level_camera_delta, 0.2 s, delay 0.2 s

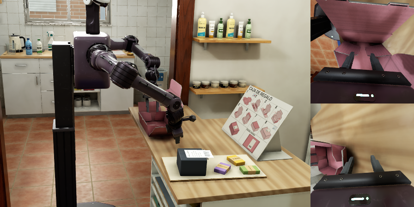R 128 660 1637, 10 79 61, 27 57 -78, 50. L 7 628 1972, 5 97 -23, 97 1 23, 48. Base. Camera 1583, 1 29 96, 100 -4 0

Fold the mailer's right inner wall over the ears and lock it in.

R493468539502501494500 L500506502501500501501 B500500500
